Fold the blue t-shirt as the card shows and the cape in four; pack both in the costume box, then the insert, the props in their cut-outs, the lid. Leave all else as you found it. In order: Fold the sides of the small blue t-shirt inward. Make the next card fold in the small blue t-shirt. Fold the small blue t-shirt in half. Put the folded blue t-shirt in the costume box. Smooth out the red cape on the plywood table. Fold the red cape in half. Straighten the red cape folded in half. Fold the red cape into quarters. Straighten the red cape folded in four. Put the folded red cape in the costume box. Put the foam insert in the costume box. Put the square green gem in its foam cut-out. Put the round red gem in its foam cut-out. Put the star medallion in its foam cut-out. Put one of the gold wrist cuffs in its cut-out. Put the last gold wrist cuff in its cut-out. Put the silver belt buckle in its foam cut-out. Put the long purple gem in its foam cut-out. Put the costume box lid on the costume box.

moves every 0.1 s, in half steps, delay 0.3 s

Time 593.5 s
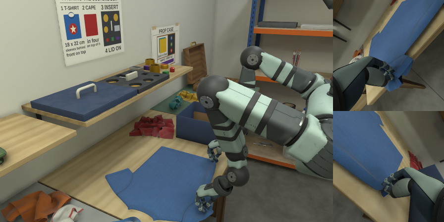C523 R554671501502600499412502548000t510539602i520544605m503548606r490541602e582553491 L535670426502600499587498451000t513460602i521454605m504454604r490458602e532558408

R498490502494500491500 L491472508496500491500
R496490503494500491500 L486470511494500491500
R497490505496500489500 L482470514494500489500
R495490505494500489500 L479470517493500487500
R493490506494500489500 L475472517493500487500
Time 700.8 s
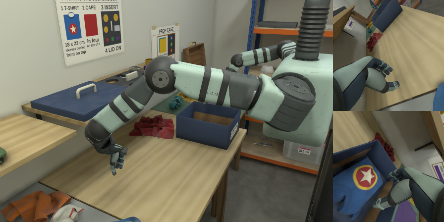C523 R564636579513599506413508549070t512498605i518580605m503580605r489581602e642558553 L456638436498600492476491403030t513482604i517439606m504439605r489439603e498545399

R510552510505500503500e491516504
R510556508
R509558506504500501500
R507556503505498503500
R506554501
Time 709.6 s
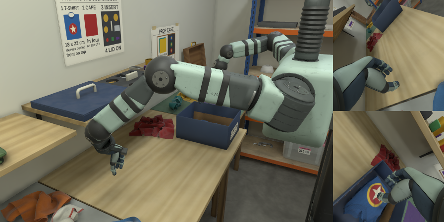C523 R549623560515598492415517549032t513517605i517561605m503562605r489562603e626547554 L457638436498600491477491403031t513482604i518438606m504439605r489438603e499545399

R459498439508516498500 L519484492502490500500
R454498432510518498500 L521482494502488500500
R451498428510518498500e387482466 L523482491502486502500
R451498428510518498500 L523482491504486501500
R451498428510520498500 L523482493504486499500
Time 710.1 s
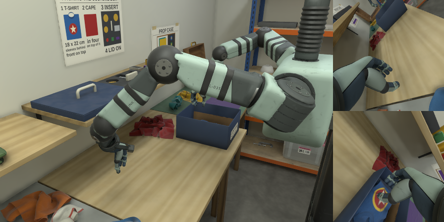C523 R538623547516599496422515560032t513517605i517561605m503562605r489562603e607540551 L461634435499600493486493401032t513483604i518438606m504438605r489438603e501537399

R449498429510520498500e387476425 L523482493502486500500
R449500429510518498500e392472408 L523482493502486500500
R451500430510518498500e401474394 L525480493504486499500
R451498430510518498500e413478385 L525480493504486499500
R451498430510518498500e425490381 L525480493502488500500
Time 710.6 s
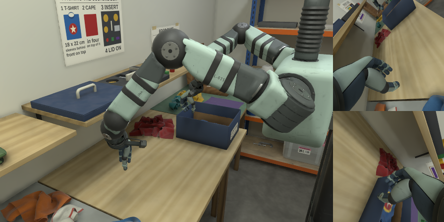C523 R525623530518598502433511573032t513517605i517561605m503562605r489562603e582536538 L466630434499600496498496400032t513483604i518438606m504438605r489438603e504530398

R452498432510518498500e434500377 L524482495502488500500
R454498436510518498500e446514382 L524482495502486500500
R457498439510516498500 L522484496502488500500
R465500450508514498500 L518486496502490500500
R474500462506510499500 L516488499502492500500
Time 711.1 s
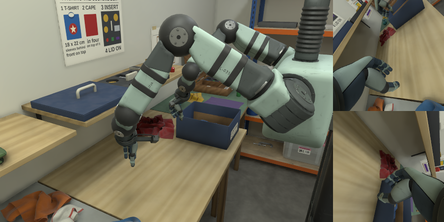C523 R510623510521597509448504585032t513517605i517561605m503562605r489562603e558532501 L472625431500600499512499401032t513483604i518438606m504438605r489438603e509520396

R483500475504506499500 L512490500
R491500484502504500500 L508492500500498500500
L506496501500498500500
hold
R504498501
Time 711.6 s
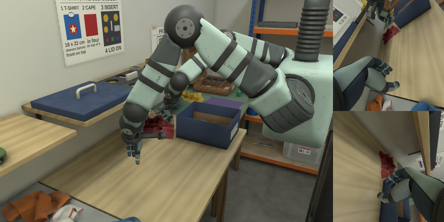C523 R502623500523597511456500590032t513517605i517561605m503562605r489562603e553538487 L475623431500600500518500402032t513483604i518438606m504438605r489438603e511517395

hold
hold
hold
R505498503 L502500500
R505498505 L500500500
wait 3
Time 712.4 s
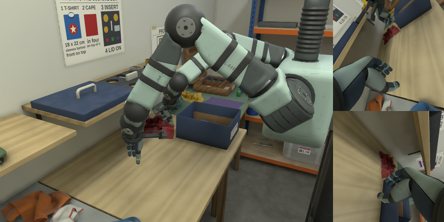C523 R502623500524597512456500590032t513517605i517561605m503562605r489562603e552539486 L475623430500600500519500402032t513483604i518438606m504438605r489438603e511517394

R504502501 L504500501
R504512501e498516498 L504510501e496514501
R504524501e498530498 L504524501e498530500
R502536500e500542498 L502536500e498542500
R502546500e498550498 L502544500e496548501
R504552501e495552497 L502550502e492552502
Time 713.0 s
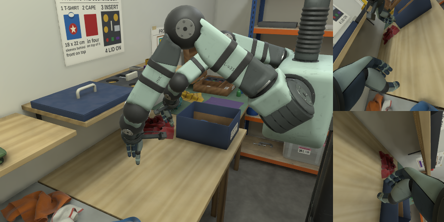C523 R502624500523597511456500590032t513517605i517561605m503562605r489562603e552540486 L475624431500600500519500402032t513483604i518438606m504438605r489438603e511518394

R504546501e498548498 L502546502e494550501
R504540499e500546498 L502540502e498546502
R504540499e500546498 L504540501e498546502
R504542501e498546498 L504540501e498546500
R502540502e498546498 L504538499e498544500
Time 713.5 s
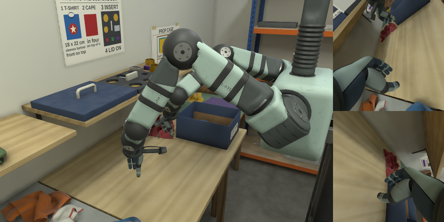C523 R502637500524596511456500590032t513517605i517561605m503562605r489562603e552554486 L475638431500600500519500402032t513483604i518438606m504438605r489438603e510533395

R502538502e500544498 L502538500e498544500
R504538499e500544498 L502538502e498544500
R504538499e500544498 L502538502e498544500
R504540501e498546498 L504540499e498544500
R502540502e498544498 L504538499e498544500
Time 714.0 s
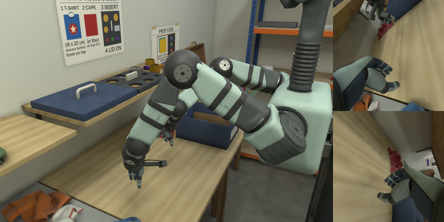C523 R502649500524597512456500590032t513517605i517561605m503562605r489562603e552566486 L475649431500600500519500402032t513483604i518438606m504438605r489438603e510544395

R502532502e500540500 L502532502e500538500
R504520501e502530500 L502520502e504528499
R504506501
hold
hold
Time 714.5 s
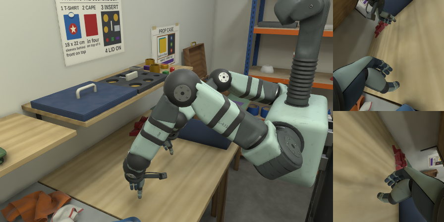C523 R502659500524597511456500590032t513517605i517561605m503562605r489562603e552575486 L475659431500600500519500402032t513483604i518438606m504438605r489438603e511554394

hold
hold
B501499500
B504492500
B510480501
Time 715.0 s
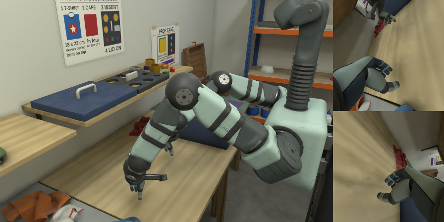C523 R502659500523597511456500590032t513517605i517561605m503562605r489562603e552576486 L475659431500600500519500402032t513483604i518438606m504438605r489438603e511554394

B517468502
B523458502
B527451502
B528448502
B527450502
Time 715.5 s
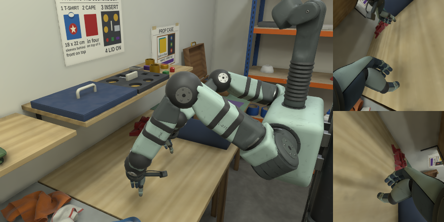C523 R502659511523596512456500590032t513517605i517561605m503562605r489562603e552576500 L476659441500600500519500402032t513483604i518438606m504438605r489438603e512554409

B525455502
B521463502
B514473501
B507486501
hold
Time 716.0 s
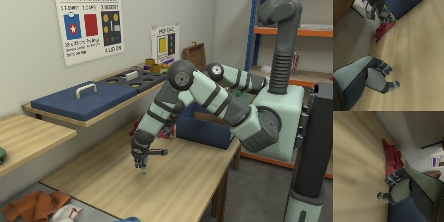C523 R502659541523597511455500589032t513517605i517561605m503562605r489562603e552576528 L476659471500600500520500402032t513483604i518438606m504438605r489438603e512554437

hold
hold
hold
hold
hold
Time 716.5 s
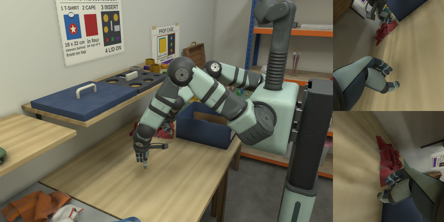C523 R502659546523597512455500589032t513517605i517561605m503562605r489562603e552575532 L476659476500600500520500402032t513483604i518438606m504438605r489438603e512554440

hold
hold
R503498505
R503500516
R501502526502498498500
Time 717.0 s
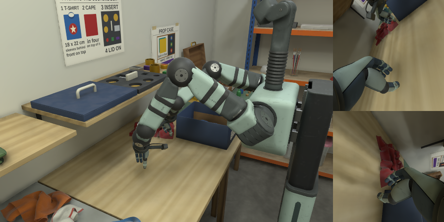C523 R502659546523597512455500589032t513517605i517561605m503562605r489562603e552576532 L476660476500600500520500402032t513483604i518438606m504438605r489438603e512554440

R501504535501496496500
R502506538501494496500
R502510542504494497500
R504514540503496495500
R506516538503496495500
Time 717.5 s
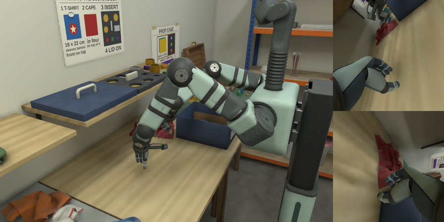C523 R502660552525596513453500588032t513517605i517561605m503562605r489562603e552576536 L476660476500600500520500402032t513483604i518438606m504438605r489438603e512554441

R505516534503494495500
R504518530
R505524525502498498500
R507528523
R506530519
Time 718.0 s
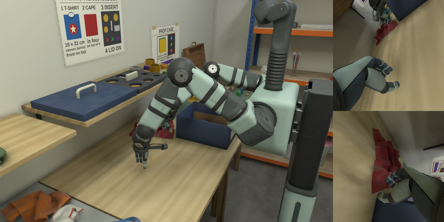C523 R502664563529594517449500586032t513517605i517561605m503562605r489562603e552579540 L476660476500600500520500402032t513483604i518438606m504438605r489438603e512554440

R505528515
R506522509
R505512505
R504504501
hold
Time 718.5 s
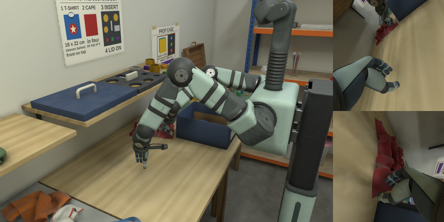C523 R503672568530594518448500586032t513517605i517561605m503562605r489562603e551584542 L476660476500600500520500402032t513483604i518438606m504438605r489438603e512554440

hold
R502502502
R502504502
R502506502
R504506499
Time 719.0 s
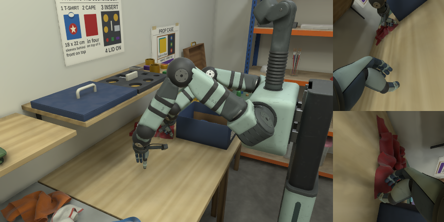C523 R503674568530594518449500586032t513517605i517561605m503562605r489562603e551585542 L476660476500600500520500402032t513483604i518438606m504438605r489438603e512554440

R504506499
R504508499i500501501
Ri501501501
hold
hold
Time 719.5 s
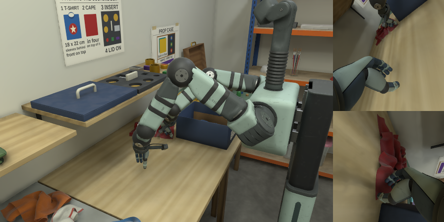C523 R503675568529594519449499586032t513517605i517561605m503562605r489562603e550586542 L476659476500600500520500402032t513483604i518438606m504438605r489438603e512554440

R504506499i501502501
Ri501503501
hold
hold
Ri502504500
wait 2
R504506499
Ri501504501
R504506499498498500500
Ri501504501
R504506499500500502500i501505501
R504508499502500502500
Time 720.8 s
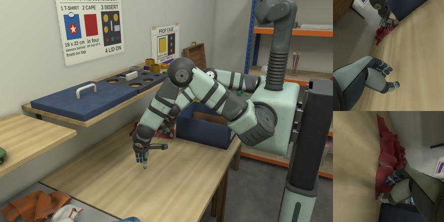C523 R503675568529594519449499586032t513517605i518561605m503562605r489562603e551586542 L476660476500600500520500402032t513483604i518438606m504438605r489438603e512554441

hold
R504506499500500500500
R502506500500500502500i501505501
hold
hold
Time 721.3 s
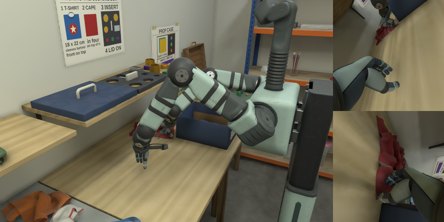C523 R503675568528594521448496586032t513517604i518561605m503562605r489562603e550586542 L476659476500600500520500402032t513483604i518438606m504438605r489438603e512554440

Rt500502500i500501501m500499500r500498500
Rt501504500i500499500r500496500
Rt501510498i500494499m500497499r500495500
Rt502516496i500490498m500495499r500495500
Rt502516496i500490498m500495499
Rt501511497i500491498m500496499r500497499
Rt500506499i500493499m500496500r500497500
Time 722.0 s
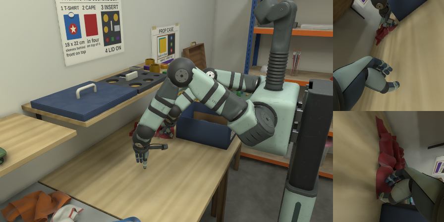C523 R503675569526594521448495585025t513522604i517560605m503560605r489558603e550586541 L476660476500600500520500402032t513483604i518438606m504438605r489438603e512554440

R502498502500500500500t500504499i500494499m500497500r500497500
R502498502t500503499m500497500r500497500
Rt500504499i500496499m500497499r500496500
Ri500497500m500497500
hold
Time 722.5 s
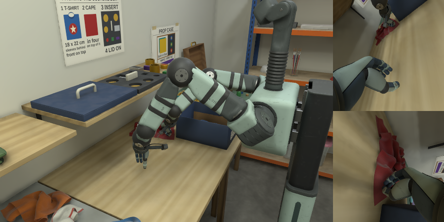C523 R503675569527594521448495586003t514536600i517550603m503554604r490553602e550586541 L476660476500600500520500402032t513483604i518438606m504438605r489438603e512554440

Rt499489505i500505502m500502502r500498500
Rt499493505i500501502m500499502r500495500
Rt499496503i500500501m500497501r500494500
Rt500503501i500498501m500495500r500494500
Rt500505500i500496501m500494500r500494500
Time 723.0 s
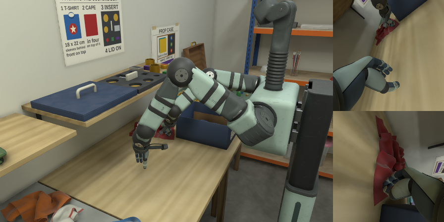C523 R503675569527594521448495586004t513534603i517548604m503552605r489549602e550586541 L476660476500600500520500402032t513483604i518438606m504438605r489438603e512554440

Rt500505500i500496500m500495500r500494499
Rt500505500i501494500m500494500
R504504499t500505499i501493498m500494499
Rt500505499m500494499
Ri499496499m500499499
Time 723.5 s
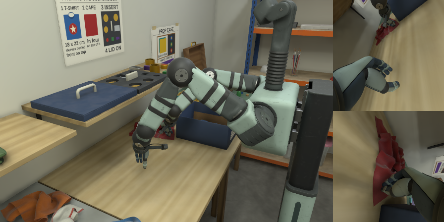C523 R503674569526594522448495586000t513535605i517546606m503545606r489540603e550586541 L476660476500600500520500402032t513483604i518438606m504438605r489438603e512554440

R504504497t500507498i499496499m501499499
Rt501510497i499494498m501498499
R504502499
hold
hold
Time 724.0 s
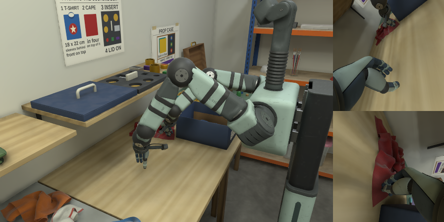C523 R503674569526594522449495586000t512537605i518544606m503541605r489538602e550586541 L476660476500600500520500402032t513483604i518438606m504438605r489438603e512554440

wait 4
R504502497
R501502494
R499502486498500500500
R498502480496500503500
R499502474496500503500
R500502469495498503500
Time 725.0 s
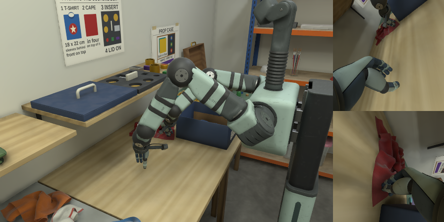C523 R502674568526594521449495586000t512537605i518544606m504541606r489538602e550586541 L476660476500600500520500402032t513483604i518438606m504438605r489438603e512554440

R500502467495498503500
R501502467495500503500
R505502466495498503500
R508500468495496503500
R510500467493496506500
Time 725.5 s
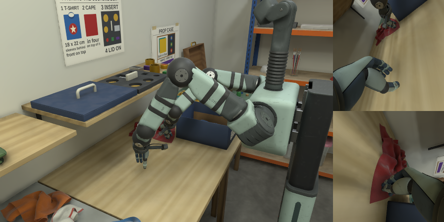C523 R501674560523596518448497586000t512537605i518544606m504541606r489538602e550585538 L476660476500600500520500402032t513483604i518438606m504438605r489438603e512554440

R512500469495494505500
R516500468495494505500
R518500470495496505500
R518500470495496503500
R519500472495496503500
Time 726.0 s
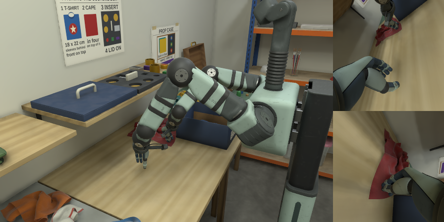C523 R503674551518597514445498583000t512537605i518544606m504541606r489538602e551582538 L476660476500600500520500402032t513483604i518438606m504438605r489438603e512554440

R520500476495496503500
R519500482495496503500
R514500487
R511500492
hold
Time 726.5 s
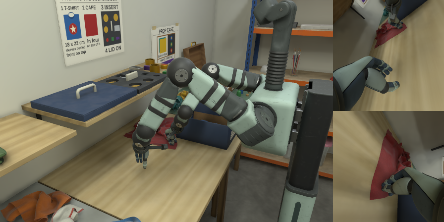C523 R507675544515598510441500581000t512537605i518544606m504541606r489538602e552578539 L476660476500600500520500402032t513483604i518438606m504438605r489438603e512554440

R504500499
hold
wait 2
R504490499497500505500t501511496i499493497m500496498
R504482497495502507500t501513495i499492497r500501500
R502484500496504509500t501504498i499499499m500503499r499507502
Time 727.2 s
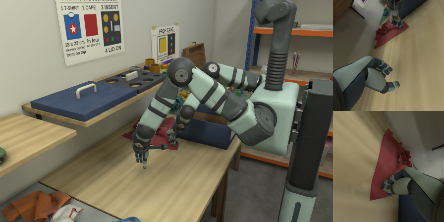C523 R508675542514598510441500581000t512537605i518544606m504541606r489538602e552578539 L476660476500600500520500402032t513483604i518438606m504438605r489438603e512554440

R502490500496504509500t500487501i501512501m500512501r499516502
R502492500495502507500t500477500i500521500m500521500r500528502
R502494500493502507500i499516500m500521500r501518500
R502498498493504507500t500484499i499512499m500513499r501509499
R502498498495504507500m500506499r501504498
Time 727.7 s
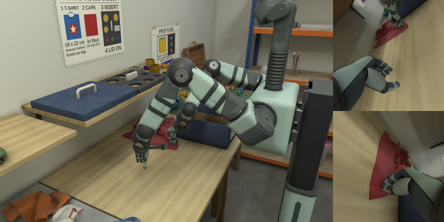C523 R508672542508600506443500582003t513533605i519549606m503548606r488548604e553575542 L476660476500600500520500402032t513483604i518438606m504438605r489438603e512554440

R502498498496502509500m500502500
R502498498496502509500r500503499
R502498500497502505500
hold
hold
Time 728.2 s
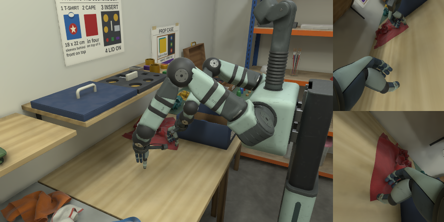C523 R508671541501600501445500583039t512513604i518565606m503565605r490565602e554574544 L476660476500600500520500402032t513483604i518438606m504438605r489438603e512554440

hold
hold
R504500499
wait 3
R502502502t500501500
R502506500
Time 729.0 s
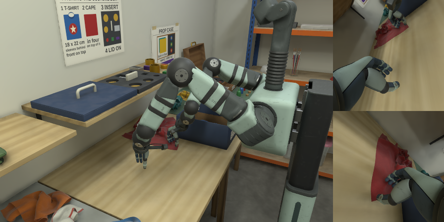C523 R508671541500600500445500584040t512513604i518565606m503566605r489566602e554574545 L476660476500600500520500402032t513483604i518438606m504438605r489438603e512554440

R504510499
R504510499
hold
hold
hold
R502500502
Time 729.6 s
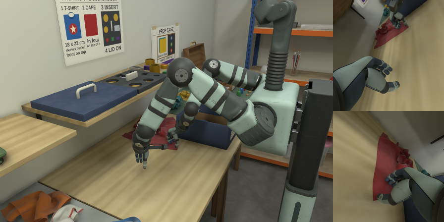C523 R508674540500600500445500584039t512514604i518565606m503566605r489566602e553576544 L476660476500600500520500402032t513483604i518438606m504438605r489438603e512554440

R502502502
R502504500
R502506500
R502506502
R502504502
R504504499
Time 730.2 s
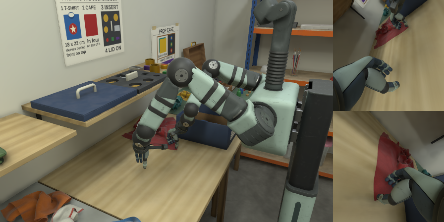C523 R508675540500600500446500584039t512514604i518565606m503566605r489566602e553577544 L476660476500600500520500402032t513483604i518438606m504438605r489438603e512554440

R504506499
hold
Ri499500500
hold
hold
Rt500499500
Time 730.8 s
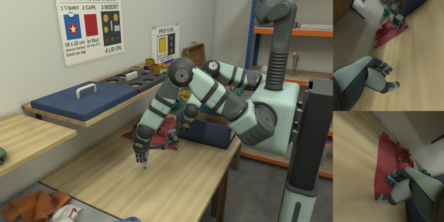C523 R508675540499600501445499584039t512513604i517565605m503565605r489566602e553577544 L476660476500600500520500402032t513483604i518438606m504438605r489438603e512554440

Rm500499500
hold
Rt501500500
hold
Rr500497500
Rt501507500i500496500m500498500r500493500
Rt501514498i500492499m500496499r500494500
Rt501518496i500490498m500495499r500496500
Rt501516496i500490498m500494499r500496500
Rt501508498r500496500
R504504499t500505499i500494499m500496500r500496500
Rt500501501i500496500r500496500
